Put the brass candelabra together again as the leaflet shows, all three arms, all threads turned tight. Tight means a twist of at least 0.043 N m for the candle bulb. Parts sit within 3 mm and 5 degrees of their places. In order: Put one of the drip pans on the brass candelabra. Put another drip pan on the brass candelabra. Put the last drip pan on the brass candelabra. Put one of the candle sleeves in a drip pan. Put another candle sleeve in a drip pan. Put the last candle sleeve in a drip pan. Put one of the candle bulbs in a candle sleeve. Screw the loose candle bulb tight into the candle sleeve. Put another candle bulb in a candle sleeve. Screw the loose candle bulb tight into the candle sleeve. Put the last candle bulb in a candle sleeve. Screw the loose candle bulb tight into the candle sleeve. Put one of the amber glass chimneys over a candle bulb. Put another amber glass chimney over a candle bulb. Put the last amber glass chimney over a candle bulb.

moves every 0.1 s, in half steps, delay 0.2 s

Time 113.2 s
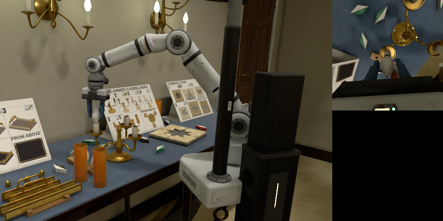C513 R426590568500600500598500481044e514503553

hold
hold
hold
hold
hold
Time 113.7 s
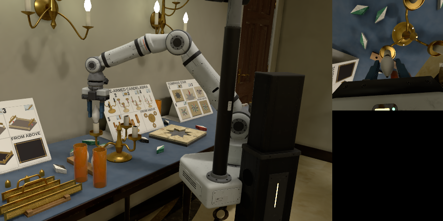C513 R426590568500600500598500481038e514503553

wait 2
R502500501500542500500
R502500501500584500500
R502500501500602500500
R503500499500604500500
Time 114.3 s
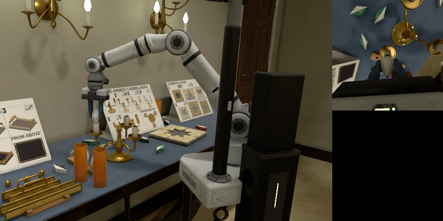C513 R426590568500600500595500470034e514503553

R503500499500604500500
R504500499497604501500
R505500497497604501500
R505500497498604499500
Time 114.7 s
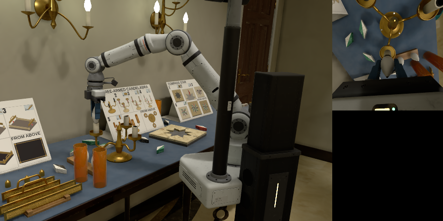C513 R426590568500600501550500413034e514503553

R503500497499604497500
R503500497498604499500
R504500495498602499500
R504500495498602499500
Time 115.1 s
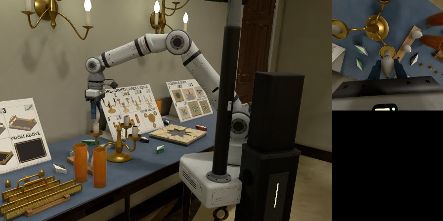C513 R426590568500600500476500403034e514503553

R502500494498604499500
R502500494498604499500
R502500494497604501500
R502500494497602501500
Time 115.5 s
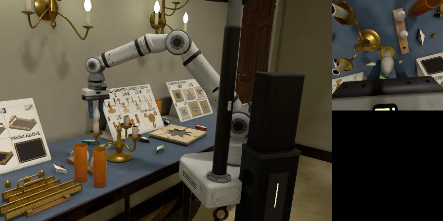C513 R426590569500600501416500445034e514503553

R502500494498590499500
R501500496498578499500
R501500496498574499500
R501500496498572499500
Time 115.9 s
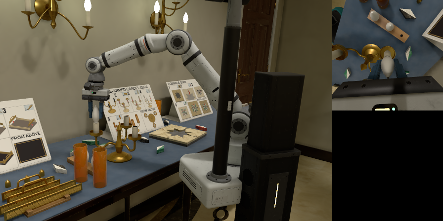C513 R426590568500600500400500507034e514503553

R501500496500572500500
R501500496499568502500
R501500496497542501500
R501500496498516499497
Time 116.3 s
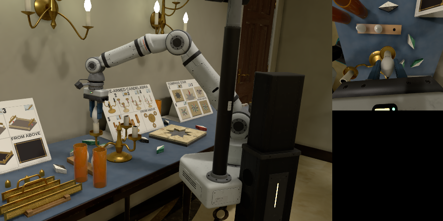C513 R426590568500600501421500562034e514503553

hold
hold
hold
hold
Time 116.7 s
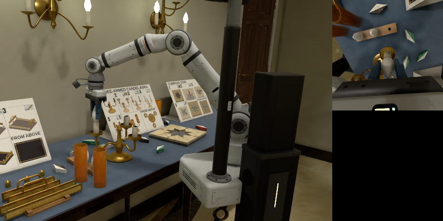C513 R426590568500600500434500575034e514503553

R500500500500500500500
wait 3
R501500498500500500517
hold
hold
R500498500
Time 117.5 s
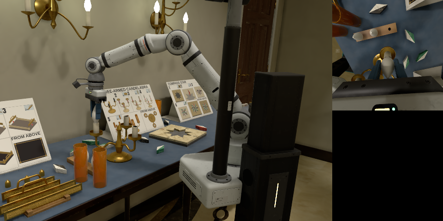C513 R426590568500600500434500575034e514503553

hold
hold
R502492501500500500505
R503476499
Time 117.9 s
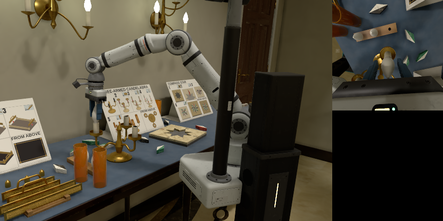C513 R426590568500600500434500575051e514503553

R503454499
R501432498
R499424496500498500500
R498436493501492498500
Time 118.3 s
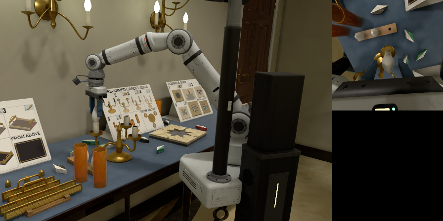C513 R426585568500600500434500575056e515502552

R496456486501484498500
R492478480500476500500
R491496476500468500500
R491514471500466500500
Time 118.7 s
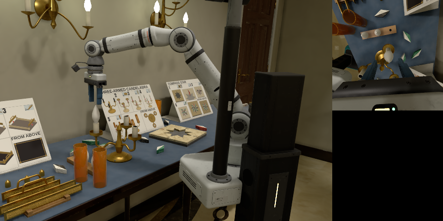C513 R426572566500600500430500571056e517500551

R490532467500464500500
R489554465500458500500
R488572460500452500500
R485582457500450500500
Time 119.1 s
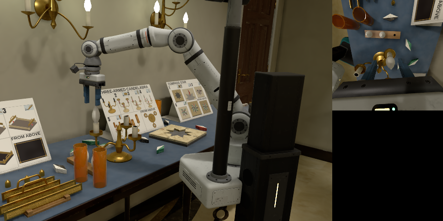C513 R424574560500600500415500552056e515501549

R488584456500450500500
R489588456500450500500
R490586461500456500500
R493582470500466500500
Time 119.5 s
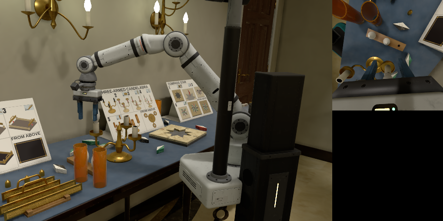C513 R421591552500600500402500519056e510505546

R496570480500476500500
R498552489499486502500
R498532493499492502500
R499514497
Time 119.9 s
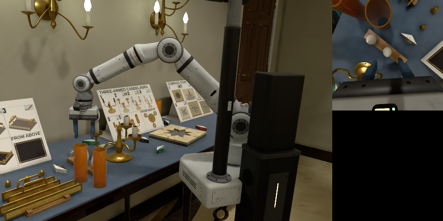C513 R420608545501600500400501492056e504511543

R501504498
hold
hold
R499516502
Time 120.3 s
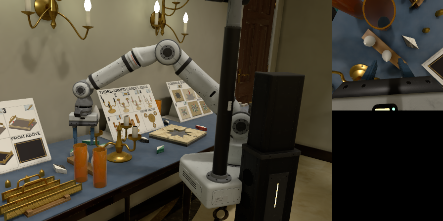C513 R419613544500600500401500488056e503512543

R501532503
R501544503
R500544500
R502546501
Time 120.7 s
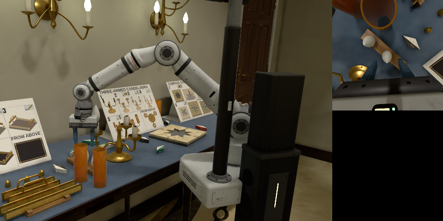C513 R420616544500600500401500489056e502513543

R502546501500500500491
R501538503
R500530500
R500516500
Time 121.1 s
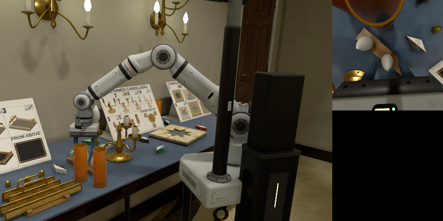C513 R420626544500600500401500489056e499517543

hold
hold
R500500500500500500483
R500500500
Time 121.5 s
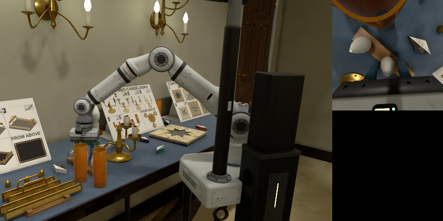C513 R420630545500600500401500489047e498519543

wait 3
R500498500500500500496
hold
hold
R500500500
R500498500
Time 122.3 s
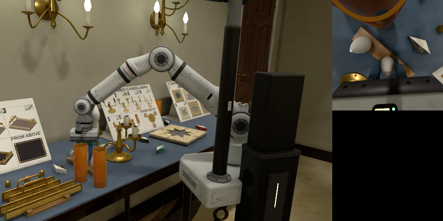C513 R420630545500600500401500489033e498519543

R500480500
R502456501
R506428502500496500500
R509410503500492500500
R515400507500488500500
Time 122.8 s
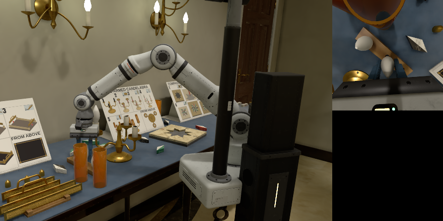C513 R420624545500600500401500488033e499517543

R518400508500484500500
R520414509500482500500
R523434512501480498500
R531454515501472498500
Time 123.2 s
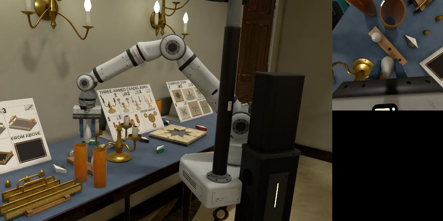C513 R423603546499600500402499478033e508508544

R540464518500464500500
R557466524500450500500
R571466528500436500500
R580464531500430500500
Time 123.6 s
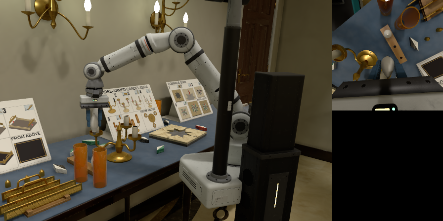C513 R431593549499600500410499457033e516501545

R583464530501426498500
R584464526501424498500
R585466524501426498500
R583468522501428498500
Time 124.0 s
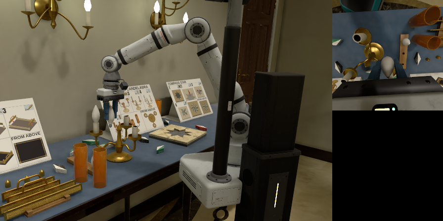C513 R447586556499600499444499417033e531491546

R578474520501432498500
R563488515501444498500
R545500509500458500500
R526516505500474500500
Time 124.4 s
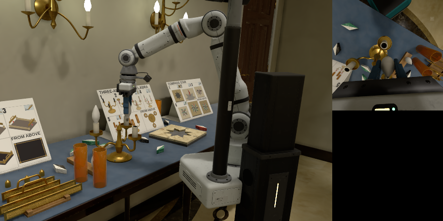C513 R464580560500600499491499400033e547484546

R512524502500488500500
R506518502
R502506501
hold
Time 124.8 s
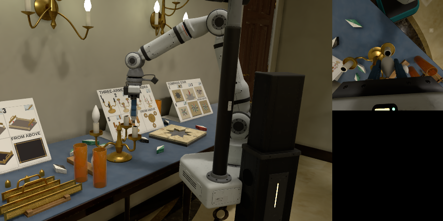C513 R469583561501600498508498400033e551483546

hold
hold
R503502499
R505506497
R507508498
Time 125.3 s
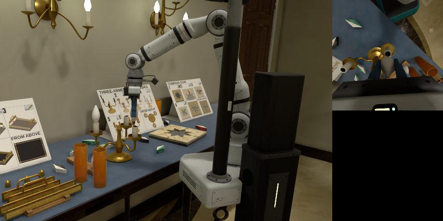C513 R470584561500600498508498400033e551483546

R507508498
R505508497
R503508499
R502508501
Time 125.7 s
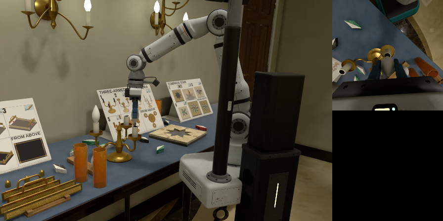C513 R471585561500600498508498400033e552483546

R500508500
R500508500
R500508500
hold
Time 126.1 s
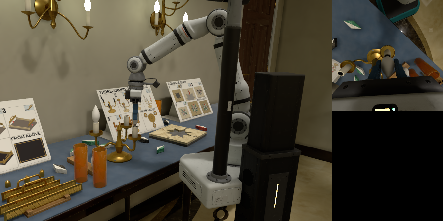C513 R471587560500600498508498400033e551483546

R500502500
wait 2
R500502500500542500500
R503502499500586500500
R503502499500604500500
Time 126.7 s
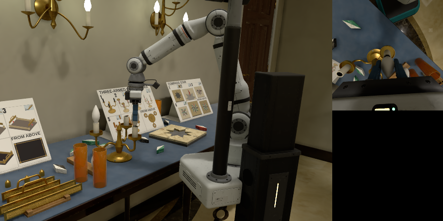C513 R471588560500600498508498400033e551483546

R503502499498606499500
R503502499497606501500
R503502497497606501500
R503502497497606501500
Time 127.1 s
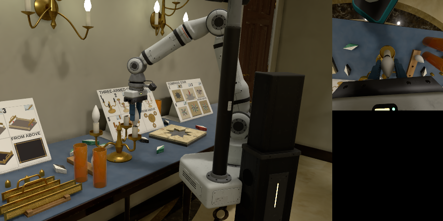C513 R471588561499600499443499418033e551483546

R501502496498606499500
R501502496497606501500
R502502494497608501500
R502502494497608501500
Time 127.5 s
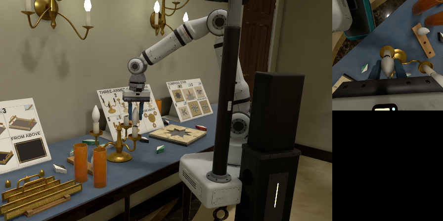C513 R471588561499600500402499480033e552483546

R502502494497606501500
R500502494497606501500
R500502494497606501500
R500502494497606501500
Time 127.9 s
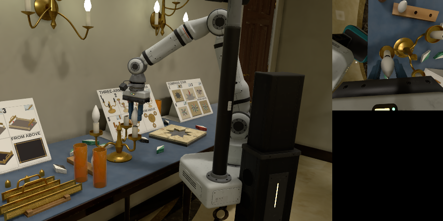C513 R471588561498600501416498555033e552483546

R500502494498600499511
R500502494498564499500
hold
R499502496
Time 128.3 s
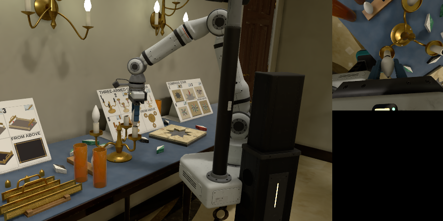C513 R471588561499600502476498597033e551483546

R500500500500494500500
R499500502498456499500
R500500500496416499500
R502500501499396497500
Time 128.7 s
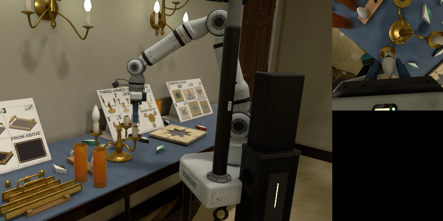C513 R471589560500600502485498599044e551483545

R500498500501390498500
R501498498500390500500
R500500500500390500500
R500500500500390500500
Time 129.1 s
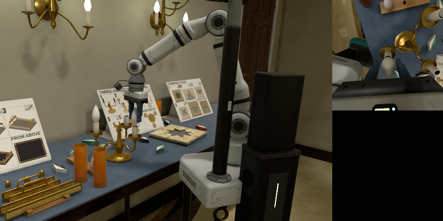C513 R471588560500600500425500566044e551483546

R500500500502390501500
R500500500502392501500
R500500500500392500500
R500500500501390498500
